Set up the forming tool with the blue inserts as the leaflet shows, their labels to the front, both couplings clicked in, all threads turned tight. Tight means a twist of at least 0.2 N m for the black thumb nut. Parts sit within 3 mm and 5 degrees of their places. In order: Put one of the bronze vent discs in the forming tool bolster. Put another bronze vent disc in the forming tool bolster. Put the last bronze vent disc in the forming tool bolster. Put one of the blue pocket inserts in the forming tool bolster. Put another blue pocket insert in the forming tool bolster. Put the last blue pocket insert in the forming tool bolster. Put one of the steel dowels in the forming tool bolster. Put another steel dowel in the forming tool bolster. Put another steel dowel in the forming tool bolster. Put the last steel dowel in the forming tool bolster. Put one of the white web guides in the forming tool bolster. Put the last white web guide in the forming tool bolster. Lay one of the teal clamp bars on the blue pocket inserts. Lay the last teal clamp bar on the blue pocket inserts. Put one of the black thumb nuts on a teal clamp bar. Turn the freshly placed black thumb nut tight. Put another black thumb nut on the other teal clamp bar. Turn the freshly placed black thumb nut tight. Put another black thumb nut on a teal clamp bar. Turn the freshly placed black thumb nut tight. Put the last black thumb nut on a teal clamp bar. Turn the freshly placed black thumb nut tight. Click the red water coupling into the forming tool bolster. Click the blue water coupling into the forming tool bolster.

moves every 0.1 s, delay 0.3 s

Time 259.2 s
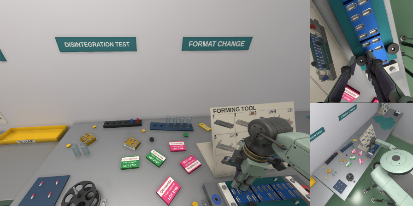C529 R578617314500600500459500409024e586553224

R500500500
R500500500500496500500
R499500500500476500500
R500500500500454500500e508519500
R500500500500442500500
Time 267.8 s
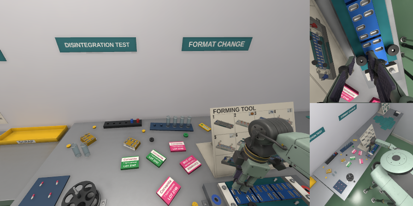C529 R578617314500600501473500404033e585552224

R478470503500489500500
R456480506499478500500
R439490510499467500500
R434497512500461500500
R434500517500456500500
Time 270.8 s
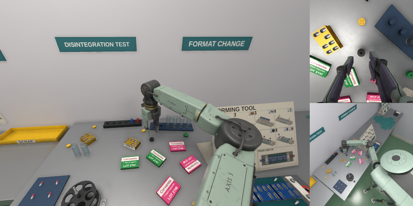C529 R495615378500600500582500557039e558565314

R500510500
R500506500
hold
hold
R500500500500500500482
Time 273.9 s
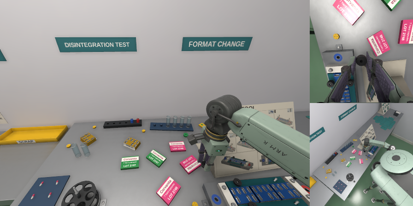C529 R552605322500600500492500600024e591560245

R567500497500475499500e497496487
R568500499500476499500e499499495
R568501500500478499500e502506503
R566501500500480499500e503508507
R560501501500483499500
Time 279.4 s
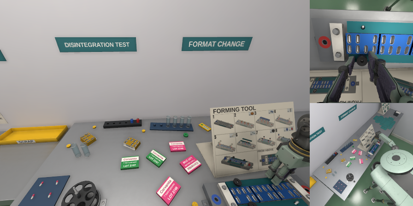C529 R618617318500600500401500489033e586549234

R500500500500440500500
R500501500500436500500
R499501500500436500500
R500501500500436500500
R500500500500437500500
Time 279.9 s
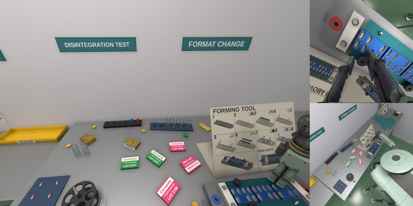C529 R618617318500600500428500431033e587553233

R500500500500436500500
R499501500500436500500
R500501500500437500500
R500500500500436500500
R500500500500436500500
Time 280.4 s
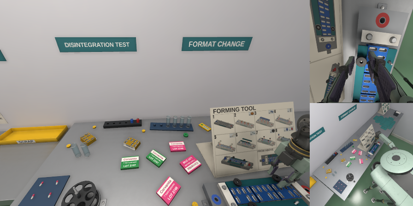C529 R618617318500600500530500405033e589559233

R500500501500436500500
R500501500500436500500
R500500500500436500500
R500500500500436500500
R500500500500436500500
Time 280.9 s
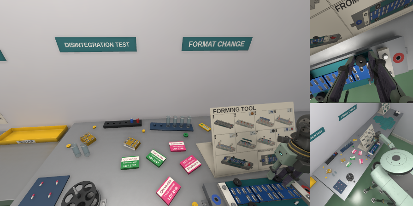C529 R618617318500600500599500486033e591564232

R500500500500437500500
R500500500500437500500
R500500500500436500500
R500500500500437500500
R500500500500436500500
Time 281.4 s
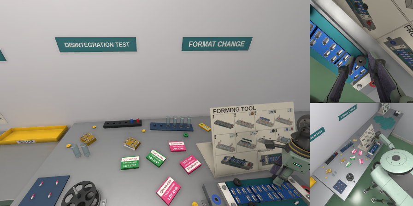C529 R618617318500600500565500576033e591568232

R500500500500436500500
R500501500500441500488
R500500500500460500500
hold
hold
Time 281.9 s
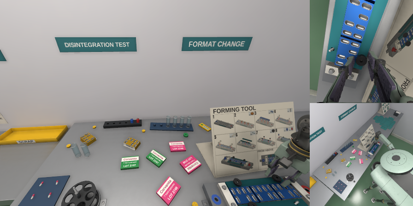C529 R618617318500600500451500587033e592571233

hold
hold
R500500500500500500496
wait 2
R500500500500525500500
R500500500500549500500
R500500500500563500500e500498501
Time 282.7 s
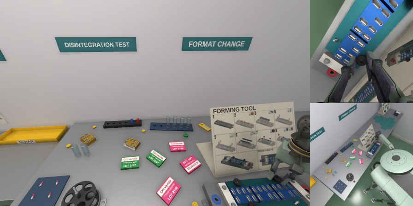C529 R618617318500600500431500573024e592572233

R500500501499563500500
R500500501499564500500
R500500501500564500500
R500500501500564499500
R500500502500562499500
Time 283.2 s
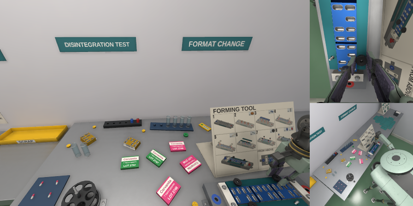C529 R618617318500600500490500599024e592571233

R501500502500563499500
R501500502501563500500
R501500502501563500500
R501500502501564499500
R501500502500563499500
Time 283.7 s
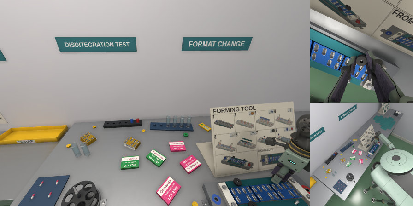C529 R618617318500600499590501543024e591567233

R502500502500563499500
R502499502500562499500
R502499501500563499500e498493499
R502499501500563499500
R502499501500565499500
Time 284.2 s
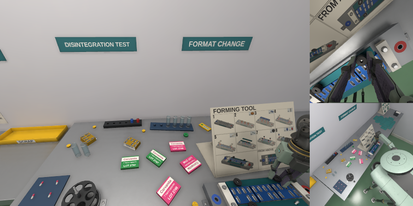C529 R618617318499600499585500448024e590562233

R502499501500563499500
R502499500500564499500
R502499500500563499500
R502499500499564499500
R502499500499563499500
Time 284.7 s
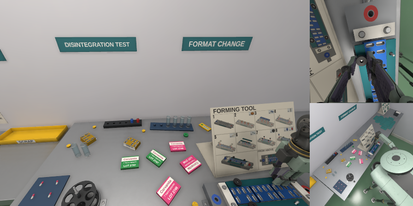C529 R618618318499600500480500402024e589558233

R502499500499559499510
R501499500500538500509
R501499500500516500500
hold
R500500500500496500500
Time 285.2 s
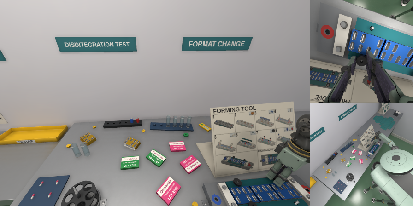C529 R618618318500600500407500463024e587550234

R500500500500475500500
R500500500500453500500e505514497
R500500500500440500500
R500501500500438500500
R500501500500436500500
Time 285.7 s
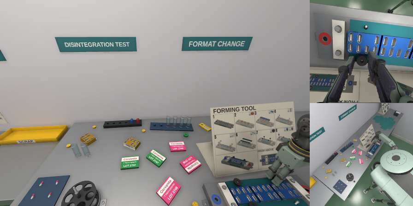C529 R618617318500600500404500473033e587550234

R500500500500436500500
R500500500500437500500
R500500499500438500500
R500500500500438500500
R500500500500437500500
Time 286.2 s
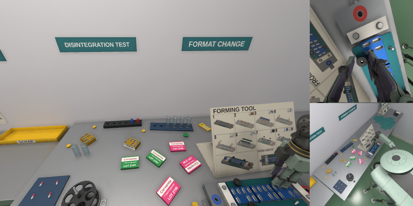C529 R618618318500600500479500402033e589558233

R500500500500437500500
R500500500500437500500
R500500500500437500500
R500501500500436500500
R500500500500436500500
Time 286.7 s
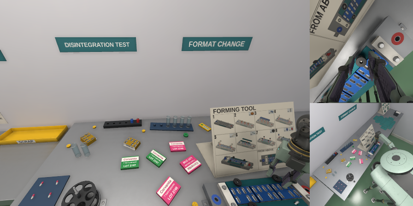C529 R618618318500600500571500429033e590563233

R499500500500437501500
R500500500500436500500
R500500500500437500500
R500500500500437500500
R500500500500438500500
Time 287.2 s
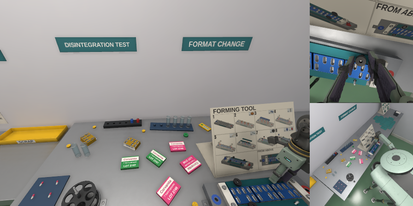C529 R618617318500600500591500542033e591567233

R500500500500437500500
R500500500500437500500
R500500500500436500500
R500500500500441500488
R500500500500461500500
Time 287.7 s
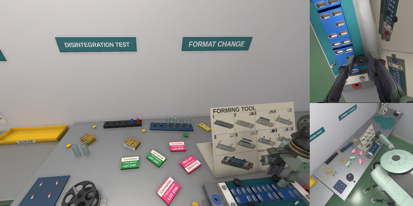C529 R618617318500600500504500600033e592570233

R500500501500485500500
hold
hold
hold
R500500500500500500496
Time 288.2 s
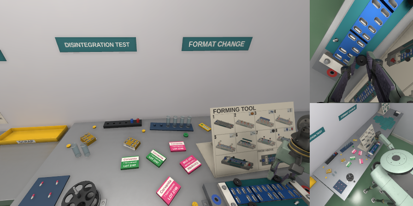C529 R618617318500600500432500573025e592572233

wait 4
R500500500500524500500
R500500500500549500500
R500500500500562500500e500497501
R500500501500563500500
R500500501500564500500
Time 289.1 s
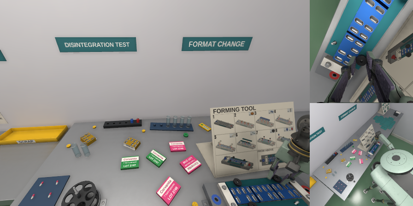C529 R618617318500600500449500586024e592572233

R500500501500563500500
R500500501500564500500
R500500502500562500500
R501500502500564500500
R501500502500563500500
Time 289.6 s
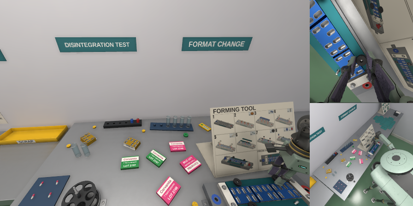C529 R618618318500600500553500585024e592569232

R501500502500564500500
R501500502500564500500e499495501
R501500502500564500500
R502500502500563499500
R502500502500564499500
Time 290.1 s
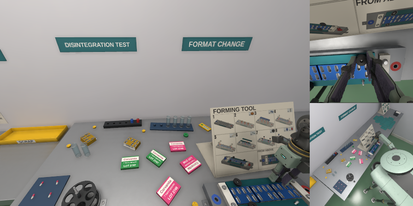C529 R618618318500600500600500502024e591565232

R502500501500563499500
R502500501500563499500
R502499501500564499500
R502499501500563499500
R502499500500564499500
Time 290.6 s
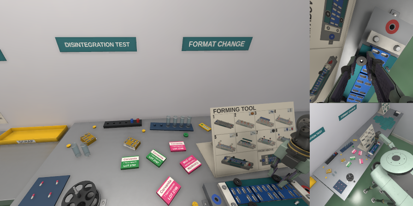C529 R618617318499600499535500406024e590561233

R502499500500563499500
R502499500499563499500e497489502
R502499500499564499500
R501499500500560499510
R501499500500540500509
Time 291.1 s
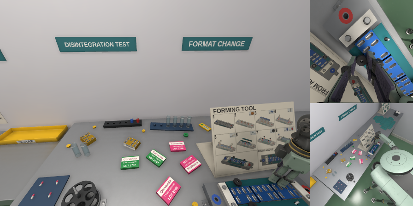C529 R618617318499600500433500426024e588555233

hold
hold
R500501500500496500500
R500500500500476500500
R500500500500454500500
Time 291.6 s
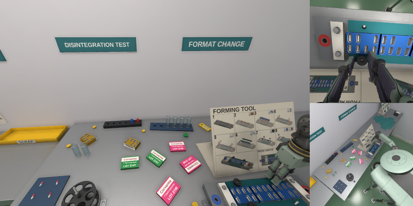C529 R618617318500600500401500486033e587551234

R500500500500442500500
R500500499500440500500
R500500500500438500500
R500500500500438500500
R500501500500438500500
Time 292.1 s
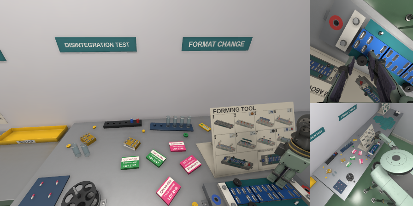C529 R618618318499600500429499430033e588554233

R500500500500438500500
R500500500500439500500
R500500500501439500500
R500501500500439500500
R500500500500437500500
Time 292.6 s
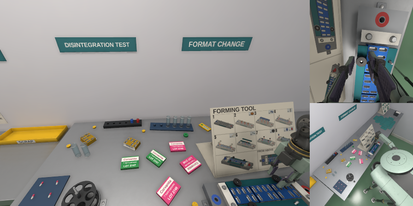C529 R618617318500600500530500404033e590560233

R500500500500439500500
R500500500500438500500
R500500500500439500500
R500500500500438500500
R500500500500438500500
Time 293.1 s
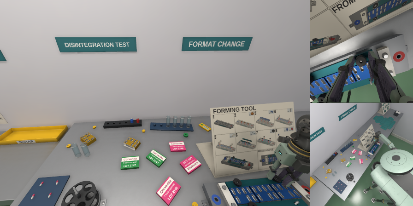C529 R618618318500600500598500480033e591564232

R500500500500439500500
R500500500500439500500
R500500500500440500500
R500500500500438500500
R500500500500442500483
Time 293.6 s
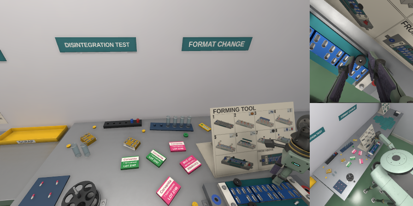C529 R618618318500600500563500577033e591568233

R500500500500463500500
R500500500500485500500
hold
hold
hold
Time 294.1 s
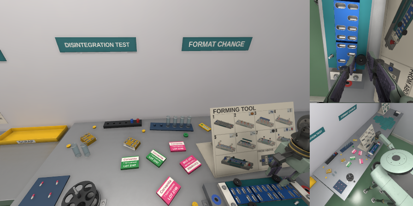C529 R618617318500600500482500598026e592571233

hold
hold
hold
hold
R500500501500522500500e500502500
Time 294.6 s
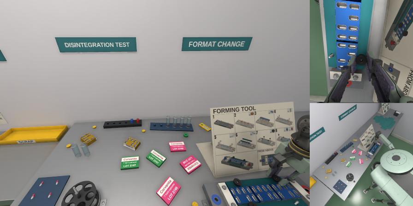C529 R618617318500600500482500598024e592571233

R500500501500545500500
R500500501500556500500
R500500501500558500500
R500500501500558500500
R500500501500558500500
R500500502500558500500
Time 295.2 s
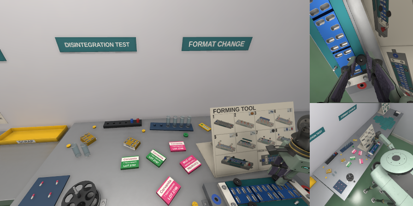C529 R618617318500600500539500592024e592570233

R500500502500558500500
R501500502500559500500
R501500502500558500500
R501500502500558500500
R501500502501558500500
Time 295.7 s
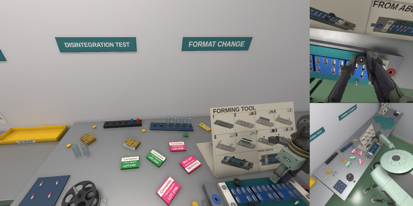C529 R618617318500600500599500516024e591567232

R502500502501558500500
R502500502501558500500e499495501
R502500502500558499500
R502500502500558499500
R503500501500557499500
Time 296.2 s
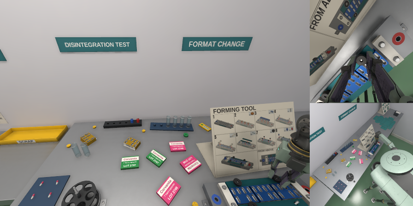C529 R618617318500600499566500425024e590562232

R503500501500557499500
R503500501500549499500
R502500501500540499500
R502500500500524499500
hold
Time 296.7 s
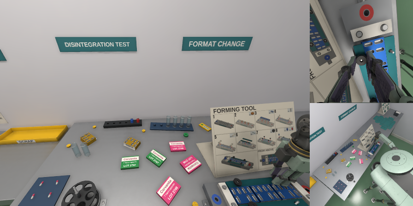C529 R618617318499600500473500404024e589558233

hold
hold
R501500500500501500510
R501500500500501500509
hold
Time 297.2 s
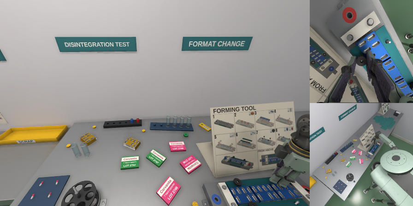C529 R618617318500600500448500414024e589556233

hold
hold
hold
R500485500
R498469501500498500506
R488455503500490500500
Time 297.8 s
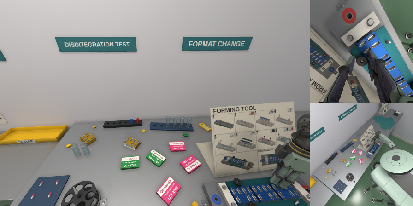C529 R618617318500600500447500415033e588556233

R474454505500479500500
R456466509500469500500
R442482512500462500500e499496501
R435494514500458500500e502503504
R435498514500455501500
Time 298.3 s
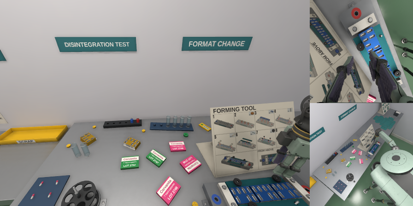C529 R611600319500600500465500406039e586549233

R437501513499454501500
R439501513499454501500
R442501512500455501500
R443500511500454501500
R447500511500455501500
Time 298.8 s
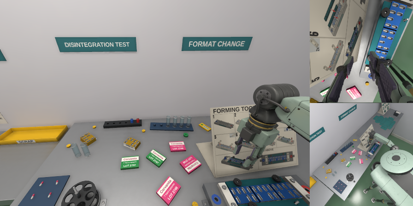C529 R579597326501600500540499408039e586549236

R447501511500455501500
R447501511500454501500
R449500511500454501500
R450500510500454501500
R450500509500455500500
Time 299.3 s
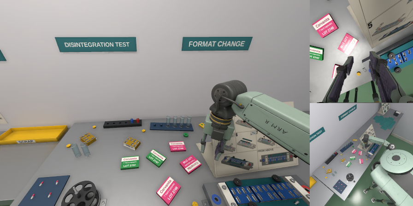C529 R551597332500600500594500466039e588552249

R451500507500455500500
R451500504500455501500e488496535
R450500500500454501500e486494533
R450500497500454501500e485499535
R451500493500455501500
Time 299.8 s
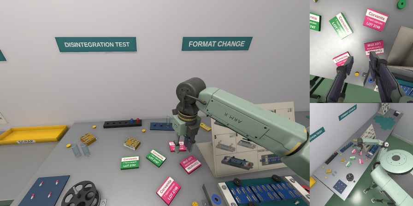C529 R525597336501600500589499545039e585555270

R452500490500455501500
R452500485500454500500
R452500481500454500500e479498532
R455500478500455500500e478489525
R456500474500455501500e477494526
